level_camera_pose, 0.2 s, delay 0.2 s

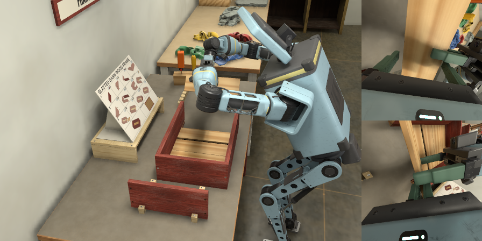R 110 883 1743, -17 70 -69, -16 -71 -69, 8. L 132 898 1715, 17 70 70, 16 -72 68, 110. Base. Camera 1117, -2 55 84, 100 3 0
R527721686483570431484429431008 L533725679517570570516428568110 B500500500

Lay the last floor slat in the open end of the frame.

R528721686483570431484429431000 L533725679516570570516428568077
